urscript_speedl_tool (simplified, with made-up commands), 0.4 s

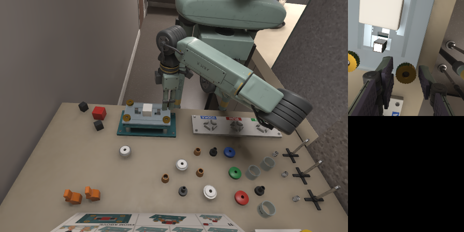R 15 472 514, 0 100 0, -22 0 98, 35. Base. Camera 571, 7 73 68, 100 -9 0

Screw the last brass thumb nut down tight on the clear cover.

speedl(in_tool([-0.001, 0.001, 0.001, -0.01, 0.00, -2.05]), a=5)
rq_move(180)
set_base([0.000, 0.000, 0.000])
